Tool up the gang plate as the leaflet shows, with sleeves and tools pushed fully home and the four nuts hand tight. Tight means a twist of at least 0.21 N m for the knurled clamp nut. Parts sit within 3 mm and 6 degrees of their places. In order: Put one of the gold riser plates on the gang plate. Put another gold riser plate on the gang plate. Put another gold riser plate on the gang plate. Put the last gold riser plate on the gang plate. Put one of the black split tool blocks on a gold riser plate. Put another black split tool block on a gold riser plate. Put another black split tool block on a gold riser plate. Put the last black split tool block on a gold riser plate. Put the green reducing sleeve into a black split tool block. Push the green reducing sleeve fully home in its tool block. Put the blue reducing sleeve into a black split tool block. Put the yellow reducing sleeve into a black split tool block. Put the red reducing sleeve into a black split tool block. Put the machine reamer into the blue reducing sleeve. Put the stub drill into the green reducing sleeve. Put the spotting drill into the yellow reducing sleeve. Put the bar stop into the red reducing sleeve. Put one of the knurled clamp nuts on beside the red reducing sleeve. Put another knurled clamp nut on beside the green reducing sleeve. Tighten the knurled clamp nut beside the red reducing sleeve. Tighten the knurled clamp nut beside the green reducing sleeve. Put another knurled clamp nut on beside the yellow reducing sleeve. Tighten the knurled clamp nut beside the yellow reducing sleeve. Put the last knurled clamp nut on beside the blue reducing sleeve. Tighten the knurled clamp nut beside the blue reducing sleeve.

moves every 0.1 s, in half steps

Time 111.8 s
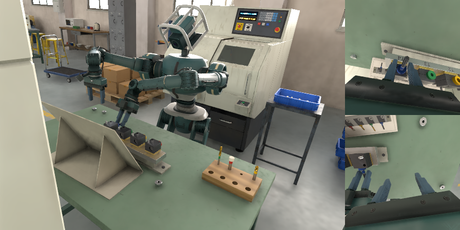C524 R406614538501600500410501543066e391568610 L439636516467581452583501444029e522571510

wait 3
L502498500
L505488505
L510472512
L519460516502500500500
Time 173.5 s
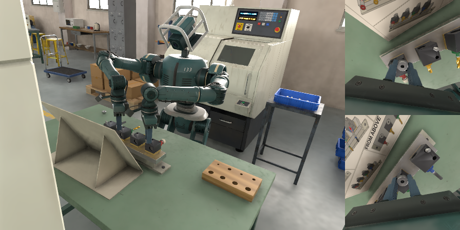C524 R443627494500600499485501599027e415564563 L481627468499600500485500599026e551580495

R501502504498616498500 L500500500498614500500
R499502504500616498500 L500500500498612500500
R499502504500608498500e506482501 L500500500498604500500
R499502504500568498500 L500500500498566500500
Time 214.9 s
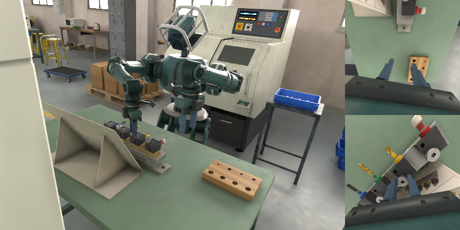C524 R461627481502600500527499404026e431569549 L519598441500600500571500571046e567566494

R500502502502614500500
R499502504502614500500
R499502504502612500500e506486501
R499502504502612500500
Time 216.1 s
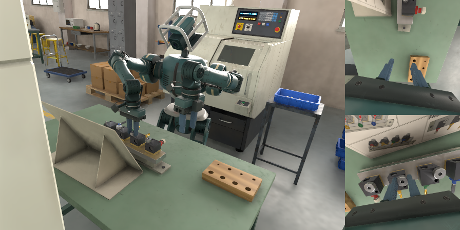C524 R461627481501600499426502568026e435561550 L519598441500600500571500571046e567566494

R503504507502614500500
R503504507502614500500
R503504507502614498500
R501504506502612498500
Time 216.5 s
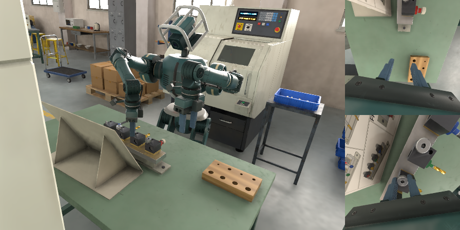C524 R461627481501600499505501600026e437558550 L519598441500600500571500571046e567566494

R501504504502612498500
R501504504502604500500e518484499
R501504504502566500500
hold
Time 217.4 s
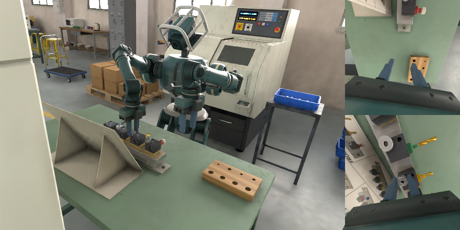C524 R461627481501600499570500572026e439555551 L519598441500600500571500571046e567566494

R502502502502402498509
R500500502500388500500
R500500500500388500500
R500500500500386500500
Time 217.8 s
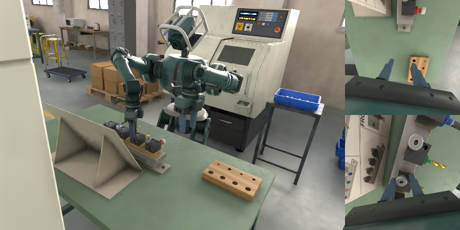C524 R461628482502600500498500600035e437559550 L519598441500600500571500571046e567566494

R500500498500386500500
R500500500500386500500
R500500500498386500500
R500500500498388498500e492508500
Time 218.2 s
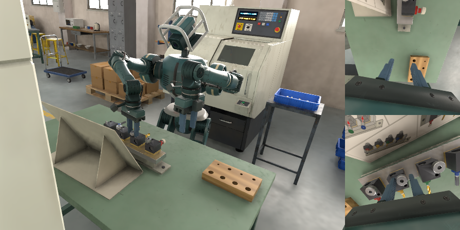C524 R461628481501600500422501563035e434562550 L519598441500600500571500571046e567566494

R500500500500388498500
R500500500500386500500
R500500500500386500500
R500500500498388500500
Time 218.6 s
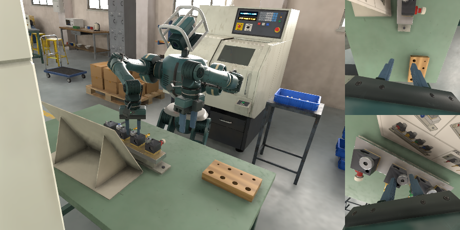C524 R461628481502600500402502482035e433565550 L519598441500600500571500571046e567566494

R502500498498388500500
R502500500500386500500
R500500500500386500500
R500500500500388500500
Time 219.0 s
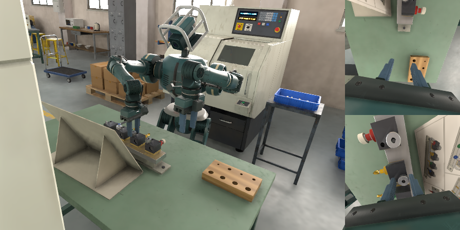C524 R461628481501600500450501413035e432568550 L519598441500600500571500571046e567566494

R500500500500388500500e500502500
R500500498500386498500
R500500498500386498500
R500500500498388500500 L500500500
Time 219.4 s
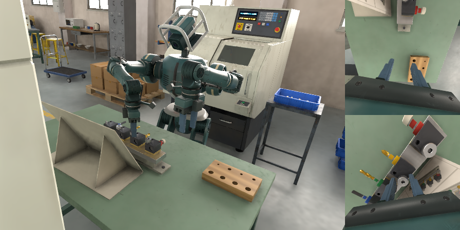C524 R461628481502600500534500406035e431569549 L519598441500600500571500571046e567566494

R500500500498386500500
R500500500500386500500
R500500500500386500500
R502500500500386500500
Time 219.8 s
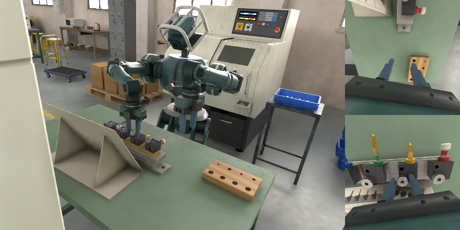C524 R461628481502600500589498455035e431572549 L519598441500600500571500571046e567566494

R500500500500394500465
R500500500500436500500
R502500500498486500500
R504500499500544500500
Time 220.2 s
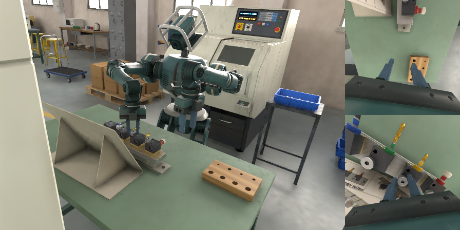C524 R461628481501600500599499512027e430573549 L519598441500600500571500571046e567566494

R504502501500592500500e502488502
R504502501500612500500
R502502500500616500500
R502502500500614500500
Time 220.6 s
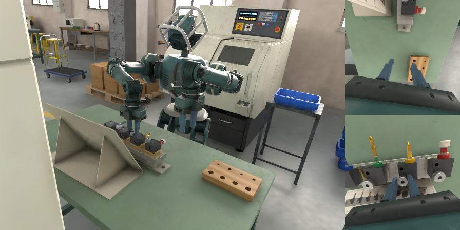C524 R461628481501600500580499440027e431571549 L519598441500600500571500571046e567566494

R502502500502614500500
R502502500502614500500
R500502502502612500500
R500502502502612500500e504486503
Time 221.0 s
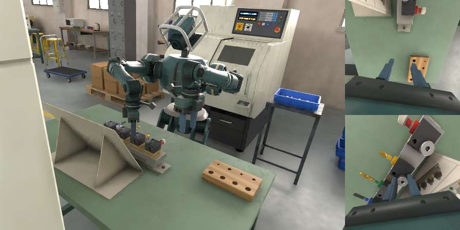C524 R461628481501600500507500400027e431569549 L519598441500600500571500571046e567566494

R499502504502614500500
R499502504502614498500
R499502504502614498500
R499502506502614500500
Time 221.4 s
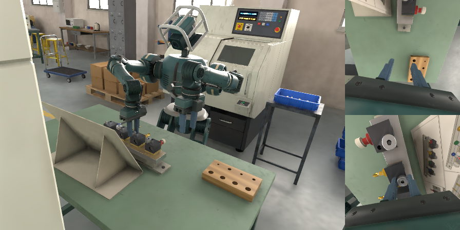C524 R461628481501600499428501431027e432567549 L519598441500600500571500571046e567566494

R501502506502612500500
R501502506502614498500e506484501
R501502506502614498500
R500502508502612498500
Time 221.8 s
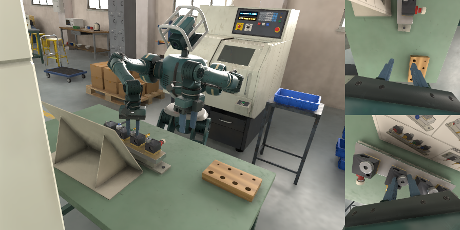C524 R461628480501600499400501510027e433564550 L519598441500600500571500571046e567566494

R500502508502614498500
R502502509502614498500
R503502507502612498500
R503502507502612498500e512482502
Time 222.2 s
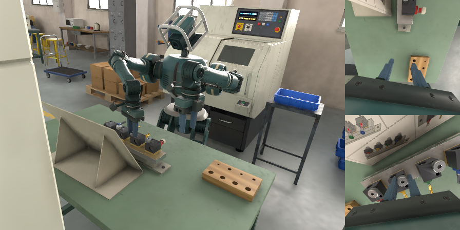C524 R461628481501600499434501575027e435561550 L519598441500600500571500571046e567566494

R503502507502616498500
R501502506502616500500
R495504505502616500500
R495504505502618500500
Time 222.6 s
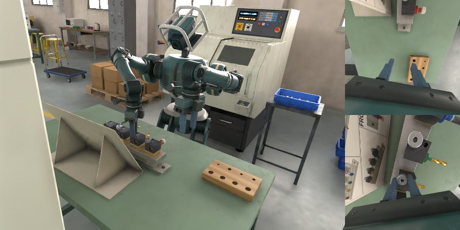C524 R462628481502600499524501597028e437557550 L520598441500600500571500571046e567566494

R495502505502610500500
R499502506502568500500
R499502504502526500500
hold
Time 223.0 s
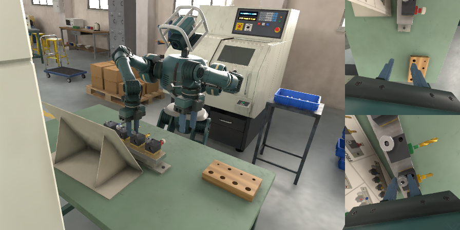C524 R461628481501600500568499573027e439556550 L519598441500600500571500571046e567566494

hold
R502502502500502500519
hold
hold
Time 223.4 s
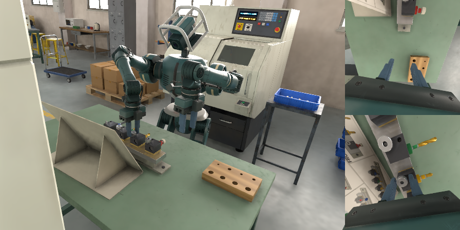C524 R461628481501600500569499572037e439556550 L519598441500600500571500571046e567566494

hold
R498494500
R496474501500498500500
R485454503500492500500
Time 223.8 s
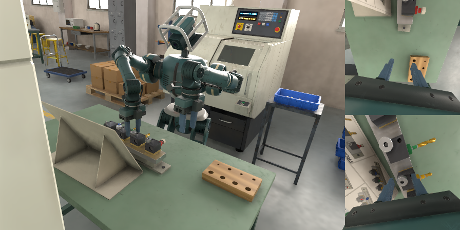C524 R461627481501600500569499572046e439555551 L519598441500600500571500571046e567566494

R450452515500466500500
R413462529500438500500
R387480538500420498500
R376496542502410498500
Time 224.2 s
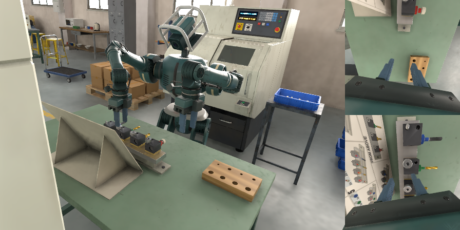C524 R444617487502600499534500594046e426552559 L519598441500600500571500571046e567566494

R370508543502406500500
R372514543500404500500e431520554
R372522543500404500500e437524553
R374526542500404500500e444532549
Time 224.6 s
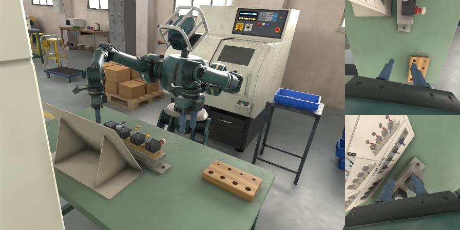C524 R416621497502600500463501593046e410557571 L519598441500600500571500571046e567566494

R374530542500404500500e451536544
R376536542500404500500e460538539
R377540540500404500500
R379546538500404500500
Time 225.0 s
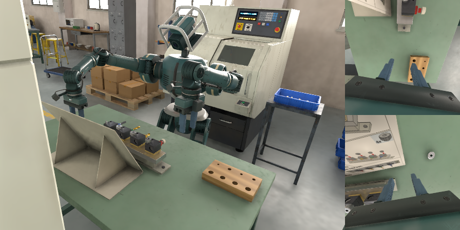C524 R388629507502600500411502545046e401565579 L519598441500600500571500571046e567566494

R387554536500406500500
R396560533498412500500
R424558524498434500500
R452554515500458502500
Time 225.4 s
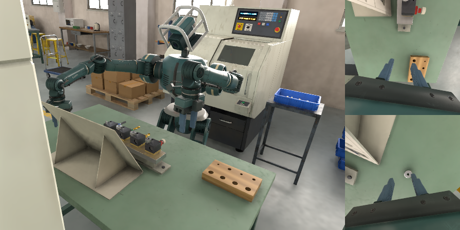C524 R367640514502600500401502489046e398576580 L519598441500600500571500571046e567566494

R479532506500478502500
R493510503500492502500
R498500500
hold
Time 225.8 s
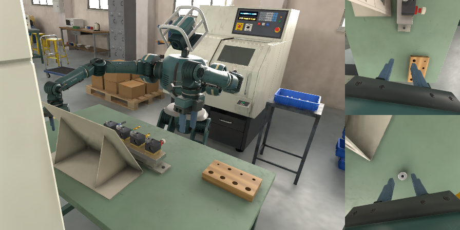C524 R363645516501600500403501475046e398579580 L519598441500600500571500571046e567566494

hold
hold
hold
R501518504500500498500
R502538509
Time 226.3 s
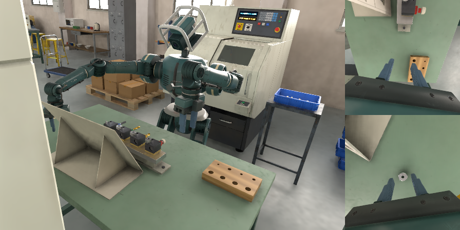C524 R363647516501600500403501475046e398579580 L519598441500600500571500571046e567566494

R500544508
R500538502
R500522500
hold
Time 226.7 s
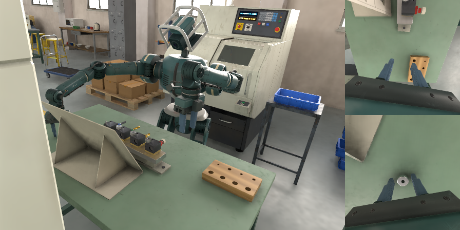C524 R363655517502600500403502475046e398583580 L519598441500600500571500571046e567566494

R500500500
R500500500500500500468
R500502500
hold
hold
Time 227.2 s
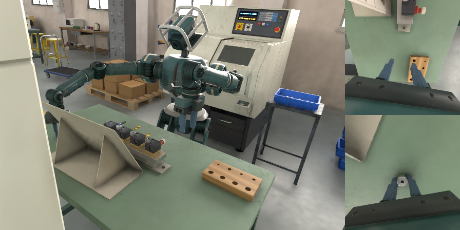C524 R363655517502600500403502475027e398583580 L519598441500600500571500571046e567566494

hold
hold
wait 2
R506478499500494500500
R516454499500482500500
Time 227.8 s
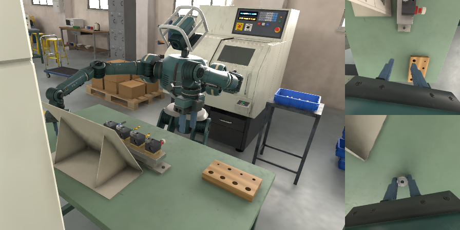C524 R363653517502600500404502473027e398582580 L519598441500600500571500571046e567566494

R540436495500450500500
R567430492500418500500e493452525
R583432489500402498500e498452520
R594436489500396498500
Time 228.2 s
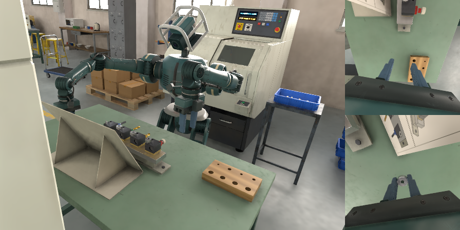C524 R377639515501600500432501426027e396573585 L519598441500600500571500571046e567566494

R596442487500394498500
R598444486500394498500
R602448487500396498500
R604454487500396498500e513478484
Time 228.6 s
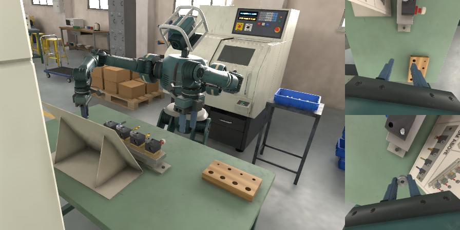C524 R401625511501600500517500401027e397567586 L519598441500600500571500571046e567566494

R607458485500394498500e519476477
R603466485500398498500e520484471
R588484488500418498500e517492473
R567504492500444498500e512500478
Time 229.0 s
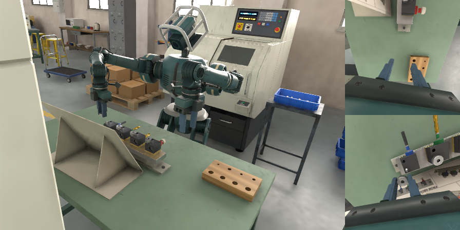C524 R422619508502600500575499434027e401563580 L519598441500600500571500571046e567566494

R535508496500470500500e506502489
R511502498e503500496
Re500500502
hold
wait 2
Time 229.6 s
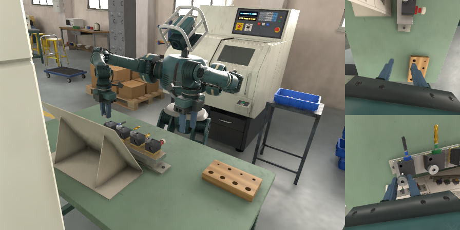C524 R425620508501600500581499441027e402564578 L519598441500600500571500571046e567566494

hold
hold
R498500500
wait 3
R502510498498500500500
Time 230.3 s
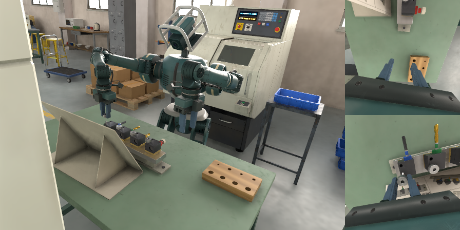C524 R424620508501600500581499441027e402564578 L519598441500600500571500571046e567566494

R502518498
R502518498
R502514500
R502514500
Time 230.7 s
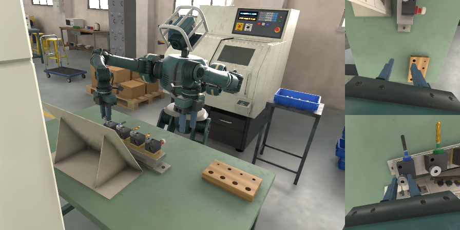C524 R425624507501600500580499441027e402565578 L519598441500600500571500571046e567566494

R500516500
R500512500
hold
hold
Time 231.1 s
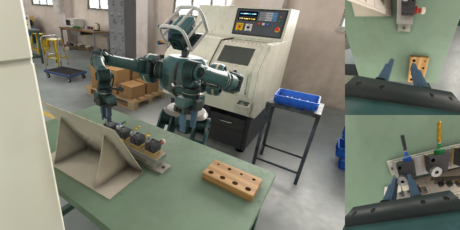C524 R425625508501600499580499441027e402566578 L519598442500600500571500571046e567566494

R500500500
R498488500
R498476500
R500470500
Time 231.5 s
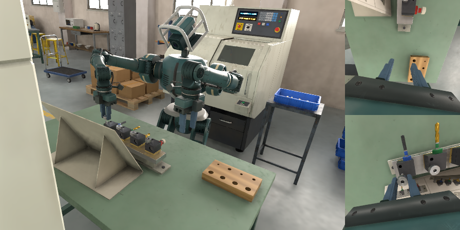C524 R425622507502600500581499441026e402565578 L519598441500600500571500571046e567566494

R500482500
R500494500
hold
hold
R500510500498500502500
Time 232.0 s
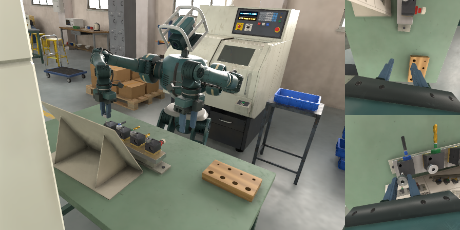C524 R425620508501600500581499441026e402564578 L519598441500600500571500571046e567566494

R500520500495500503500
R500520500
R500514500
R500514500
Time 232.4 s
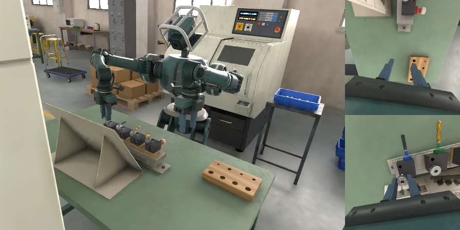C524 R425624507500600498581499441026e401565579 L519598441500600500571500571046e567566494

R500516500
R500512500
hold
hold
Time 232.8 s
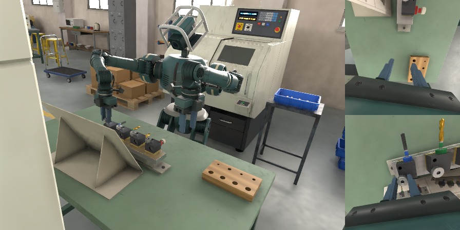C524 R425626507500600498580499441026e401566579 L519598441500600500571500571046e567566494

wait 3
R502498500
hold
hold
R504502501502500498500e502494498
R504504501505508497500
R504506501503546496500
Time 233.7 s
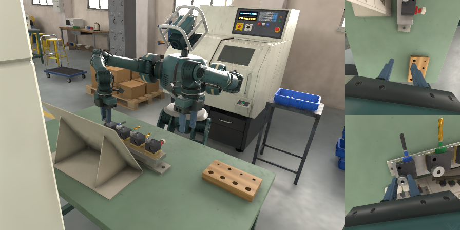C524 R425626507500600499576499435026e402566578 L519598441500600500571500571046e567566494

R504506501501588496500
R504502501500608498500e504490499
R504500501500612498500
R504502501500612498500
